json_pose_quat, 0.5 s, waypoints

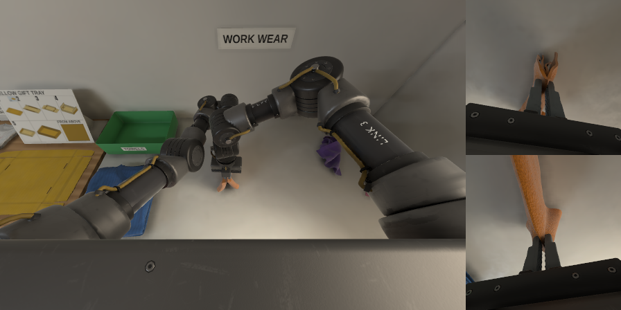R 416 23 151, 0 0 -100, -5 -100 0, 7. L 606 14 150, 0 0 -100, -5 -100 0, 8. Base. Head 0 56. Camera 122 0 746, 56 0 -83, 0 -100 0
{"right": {"position": [0.416, 0.023, 0.151], "rotation": [0.002, -1.000, 0.027, 0.001], "gripper": 0.007}, "left": {"position": [0.606, 0.014, 0.150], "rotation": [0.002, -1.000, 0.025, 0.000], "gripper": 0.008}, "base": [0.000, 0.000, 0.000], "head": [-0.001, 0.977]}

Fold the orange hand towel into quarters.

{"right": {"position": [0.415, 0.036, 0.130], "rotation": [0.001, -1.000, -0.009, -0.002], "gripper": 0.006}, "left": {"position": [0.606, 0.041, 0.130], "rotation": [0.002, -1.000, -0.012, 0.001], "gripper": 0.004}}
